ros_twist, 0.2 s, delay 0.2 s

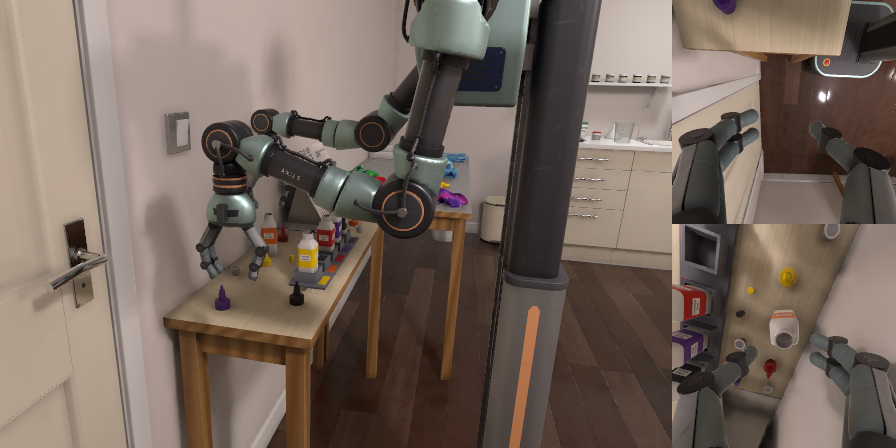R 577 -311 161, 0 0 -100, 93 37 0, 57, tips 0 -38 145, 12 37 147, -12 37 146. L 429 226 173, 0 0 -100, -100 1 0, 56, tips 0 37 145, 12 -36 147, -12 -36 147. Base. Camera 49 991 513, 23 -93 -28, -97 -25 2

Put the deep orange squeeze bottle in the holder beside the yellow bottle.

right_twist: {linear: {x: 0.002, y: 0.002, z: -0.101}, angular: {x: 0.00, y: 0.00, z: -0.05}}
right_gripper: {position: 0.058}
right_thumb: {thumb_x: 0.000, thumb_y: 0.000, thumb_z: 0.000}
right_index: {index_x: 0.000, index_y: 0.000, index_z: 0.000}
right_middle: {middle_x: 0.000, middle_y: 0.000, middle_z: 0.000}
left_twist: {linear: {x: 0.000, y: 0.000, z: 0.000}, angular: {x: 0.00, y: 0.00, z: 0.00}}
left_gripper: {position: 0.056}
left_thumb: {thumb_x: 0.000, thumb_y: 0.000, thumb_z: 0.000}
left_index: {index_x: 0.000, index_y: 0.000, index_z: 0.000}
left_middle: {middle_x: 0.000, middle_y: 0.000, middle_z: 0.000}
cmd_vel: {linear: {x: 0.000, y: 0.000}, angular: {z: 0.00}}
